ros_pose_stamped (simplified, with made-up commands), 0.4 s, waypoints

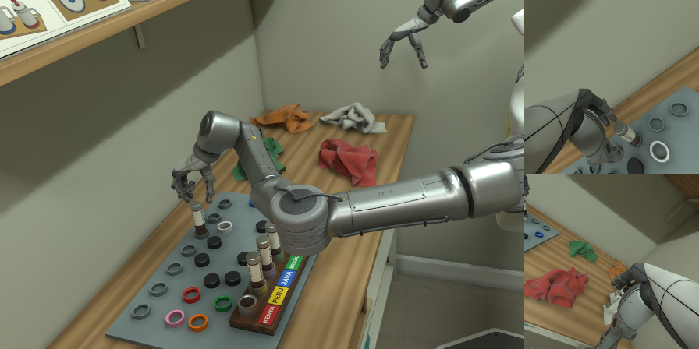R 471 -400 1102, 0 0 -100, 100 0 0, 104, tips 9 -10 133, 25 112 135, 7 113 135, -11 113 131. L 815 258 945, -2 0 -100, -99 -14 2, 44, tips 14 -20 134, 25 -81 136, 7 -81 135, -11 -43 71. Base. Camera 64 1085 1602, 48 -73 -49, -86 -49 -12
right_pose: {position: {x: 0.4714, y: -0.3996, z: 1.1016}, orientation: {x: -0.707, y: -0.707, z: 0.000, w: 0.001}}
right_gripper: {position: 0.1037}
right_thumb: {thumb_x: 0.0088, thumb_y: -0.0100, thumb_z: 0.1331}
right_index: {index_x: 0.0249, index_y: 0.1122, index_z: 0.1349}
right_middle: {middle_x: 0.0065, middle_y: 0.1127, middle_z: 0.1353}
right_ring: {ring_x: -0.0114, ring_y: 0.1131, ring_z: 0.1313}
left_pose: {position: {x: 0.8154, y: 0.2580, z: 0.9452}, orientation: {x: 0.754, y: -0.657, z: -0.005, w: 0.007}}
left_gripper: {position: 0.0445}
left_thumb: {thumb_x: 0.0136, thumb_y: -0.0203, thumb_z: 0.1340}
left_index: {index_x: 0.0254, index_y: -0.0810, index_z: 0.1356}
left_middle: {middle_x: 0.0066, middle_y: -0.0810, middle_z: 0.1349}
left_ring: {ring_x: -0.0106, ring_y: -0.0435, ring_z: 0.0711}
base: {forward: 0.0000, left: 0.0000, turn_left: 0.000}

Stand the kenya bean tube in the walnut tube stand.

right_pose: {position: {x: 0.4711, y: -0.3998, z: 1.1016}, orientation: {x: -0.707, y: -0.707, z: 0.000, w: 0.001}}
left_pose: {position: {x: 0.8338, y: 0.2521, z: 0.9378}, orientation: {x: 0.755, y: -0.656, z: 0.001, w: 0.001}}
left_gripper: {position: 0.0448}
left_thumb: {thumb_x: 0.0137, thumb_y: -0.0197, thumb_z: 0.1340}
left_index: {index_x: 0.0253, index_y: -0.0808, index_z: 0.1355}
base: {forward: -0.0001, left: 0.0001, turn_left: 0.000}
